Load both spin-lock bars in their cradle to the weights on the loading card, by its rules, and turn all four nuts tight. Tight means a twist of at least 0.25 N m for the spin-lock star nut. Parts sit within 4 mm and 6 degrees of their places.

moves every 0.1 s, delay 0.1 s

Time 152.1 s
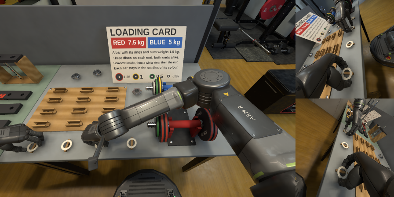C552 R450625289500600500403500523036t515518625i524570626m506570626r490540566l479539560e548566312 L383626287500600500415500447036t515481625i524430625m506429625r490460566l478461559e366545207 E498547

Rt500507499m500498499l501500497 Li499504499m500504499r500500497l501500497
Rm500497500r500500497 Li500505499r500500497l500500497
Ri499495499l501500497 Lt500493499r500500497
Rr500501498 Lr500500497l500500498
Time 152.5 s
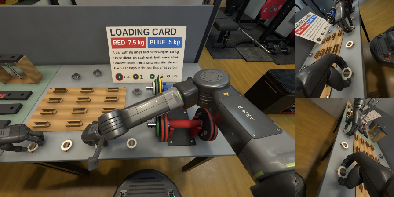C552 R450625289500600500403500523035t515520625i524569626m506570625r490540562l479539556e548566312 L383626287500600500415500447034t515479624i524430625m506430625r490460561l479461555e366545207 E498547

Rr500501498l500501498
R502500500 Lr500499498l500499498
hold
Rt501507499r500501499
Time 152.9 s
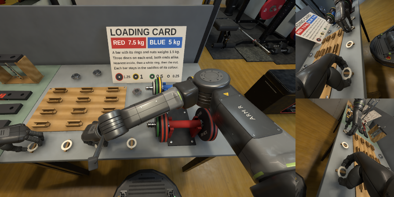C552 R451626289500600500403500523035t515520625i524569626m506570626r490541560l479540555e549566312 L383626287500600500415500447034t515479624i524430625m506430625r491460559l479460553e366545207 E498547

Rl500501499 Lr499499499l500499499
Rt501508499m500497499
Rr499500499
R502496501500501500500 L502496501500499500500
R503489503499503501500 L505491503499497498500
R508476507498506504500l500500499e512490503 L512485508497493495500
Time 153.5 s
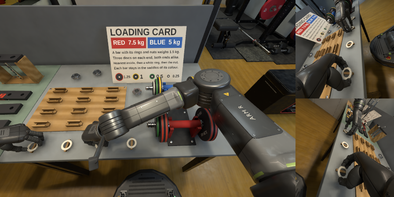C552 R451625289500600500403500524034t515520625i524569626m506569625r490542559l478541554e549565312 L383625287500600500415500447034t515479624i524430625m506430625r490459558l478459552e367545207 E498547

R515463512495512507500i499495499r500501499e525487504 L521479514495487491500
R525454519493517510500 L532478522493481487500
R535453525490521513500t501509499 L540481527491477484500
R545457530490523514500r500500499 L546486531489474481500
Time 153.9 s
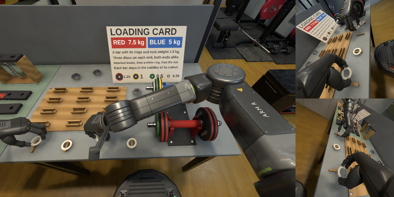C552 R459608296486599492411490545034t515520625i524569626m506569625r490542558l478541553e564561313 L395617295518598493431507428034t515479624i524430625m506430625r490459558l478459552e366546210 E498547

R552463532489524514500 L548489532489473481500t502492499r500499500
R555468532489524514500e570502479 L548492531489472481500
R558473532489525514500e570502472 L548493531490472481500
R557477530490524514500e565502466 L547494529490473481500
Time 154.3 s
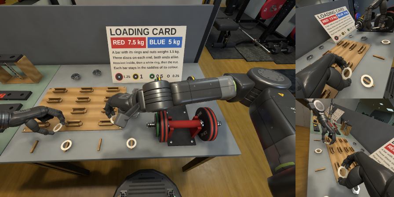C552 R476595307466593487430484570034t515520625i524569626m506570625r490542558l478541553e592562304 L412613305542590490460509409034t516479624i524430625m506430625r490458558l478459552e364548219 E498547

R555482528490522513500e558502463 L545496527491475483500
R553484525491520512500 L542496525490477484500
R553487524491520512500 L541497525489479484500
R552488522491520512500 L540496525487481484500
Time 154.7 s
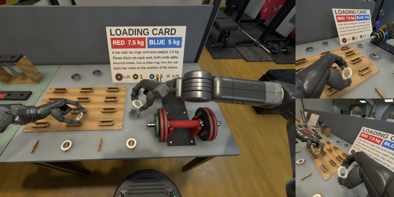C552 R497588318446584489458485589034t515520625i524569626m506570625r490542558l478541553e614563289 L430612316564577496493501400034t516479624i524430625m506430625r490458558l478459552e363552230 E498547

R555490523489521512500 L543497526483484484500
R560490524487521513500 L546497529479485483500
R565492526483519514500 L549498532475486481500e513516556
R566494527479516514500 L550498532474487480500e518515557
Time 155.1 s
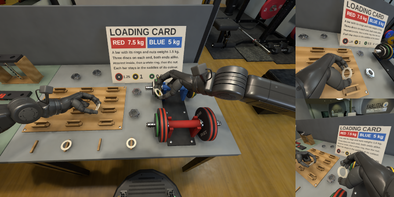C552 R518584327430571494487495599034t515520625i524569626m506570625r490542558l478541553e628561270 L448610327581559495512476404034t516479624i524430625m506430625r490458558l478459552e366559248 E498547

R567496527476514514500 L551499531473488480500
R566497526474512514500 L550500529473489481500t500493499
R567501524473511515500 L551500529473489481500
R566503524473510516500 L552499528474488481500
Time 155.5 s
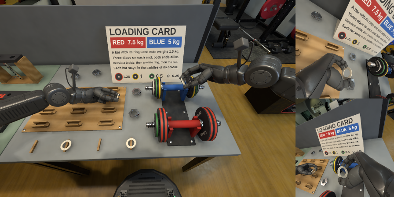C552 R544582338416553488503527596034t515520625i524569626m506570625r490542558l478541553e634557258 L469609339594533492514439422034t516479624i524430625m506430625r490458558l478459552e376566269 E498547

R564509523473511516500e501500497 L551500525475488481500
R562514523473511516500e498502505 L548501521476489482500
R555524522473511515500 L538500516481492486500
R545534520472511515500 L526499510487494491500
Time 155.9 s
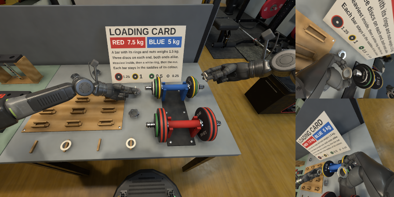C552 R572587349404525486506565575034t515520625i524569626m506570625r490542558l478541553e633558259 L490608350600504501504413451034t516479624i524430625m506430625r490458558l478459552e388573282 E498547

R527543515473511514500 L513499504493497495500
R510547510475510514500
R496542504481508511500 L500499499
R491529500488506507500
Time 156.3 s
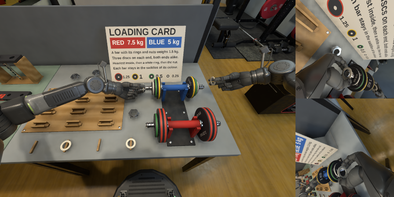C552 R578604354400503494500587549034t515520625i524569626m506570625r490542558l478541553e628566266 L494608351600500503501410457034t516479624i524430625m506430625r490458558l478459552e390574284 E498547

R492515498493503503500
hold
hold
hold
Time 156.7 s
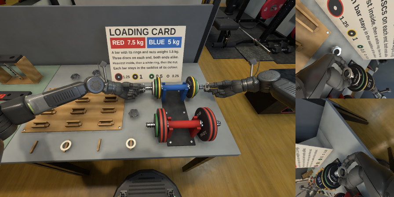C552 R576608353400500497498590543034t515520625i524569626m506570625r490542558l478541553e628568266 L494608351600500503501410457034t516479624i524430625m506430625r490458558l478459552e390574284 E498547

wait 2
R498498499 L498499498
L497499498
R498498499
hold
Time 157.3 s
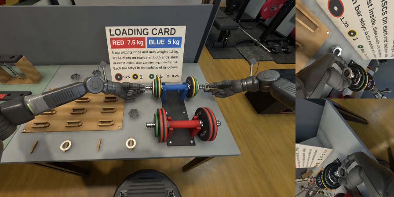C552 R576608353400500497499590543034t515520625i524569626m506570625r490542558l478541553e628568266 L493608351600500503501410457034t516479624i524430625m506430625r490458558l478459552e390574284 E498547

R499498499
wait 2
R497499499 L501500498
R495501500t500509498 L504500498
R494502500 L505500498
R494502500 L505499499
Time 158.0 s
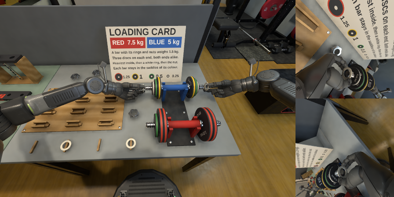C552 R575608354400500496499590543034t515520624i524569626m506570625r490542558l478541553e628568267 L495609351600500503501410457034t516479624i524430625m506430625r490458558l478459552e391574285 E498547

R494500500 L505499499
R493499499 L506499499e503496505
R493498499 L505499499
R493498499 L505499500
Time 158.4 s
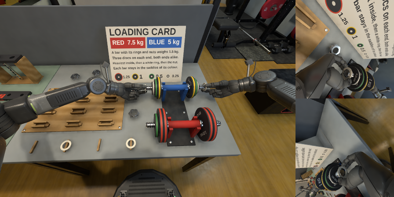C552 R573609354400500496499590543034t515520624i524569626m506570625r490542558l478541553e627568267 L497609351600500503501410457034t516479624i524430625m506430625r490458558l478459552e392573286 E498547

R494498499 L503499499
R494499499
R496499499
hold
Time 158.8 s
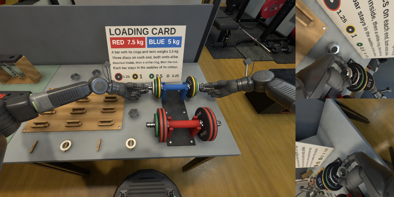C552 R571609354400500497499590543034t515520624i524569626m506570625r490542558l478541553e627568267 L498609351600500503501410457034t516479624i524430625m506430625r490458558l478459552e392573287 E498547

hold
R499498499
hold
L500499499
L502499499
R496499499 L504499499t499492499i499505499
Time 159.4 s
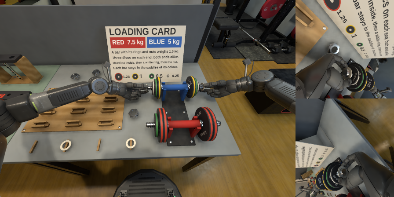C552 R570608354400500497499590543034t514520624i524569626m506570625r490542558l478541553e627568267 L499609351600500503501410457034t516479624i524430625m506430625r490458558l478459552e393573287 E498547

R491499499e500497501 L506498500
R488499498 L506498500
R490498499 L505499500
R493499498 L503499499
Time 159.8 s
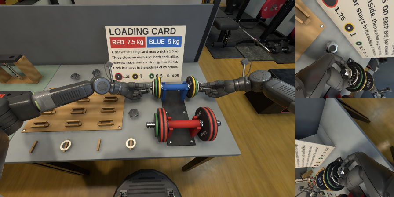C552 R567608353400500497499590544034t514520624i524569626m506570625r490542558l478541553e627568267 L501608351600500503501410457034t514479624i524430625m506430625r490458558l478459552e394572288 E498547

R496499499
Rt500504499i500497499m500498499 Lt501496500i500502500m500501500
R500499499t500499500i500499500m500499500 L498499499t501500500i500500501m500501500
R501498499i500501500m500501500 Lt500501500i500499500m500499500
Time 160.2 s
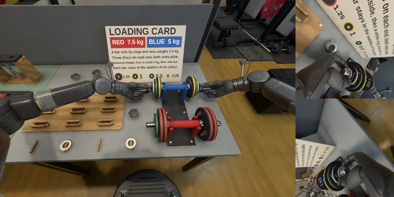C552 R566609353400500496499590543036t514519624i524570626m506570625r490542558l478541553e627568267 L501608351600500503501410457036t515481625i524430626m506430625r490458558l478459552e394572288 E498547

Rt500499500i500502500m500502500 Lt500502500i500498500m500498500
Rt500499500i500503500m500503500 Lt499502500m500497500
Rt500498500i500503500m500503500 Lt500503500i500497500m500497500
R499499499t500493500i500510500m500509500r500499502l500499502 Lt500507500i500491500m500491500r500501502l500501502
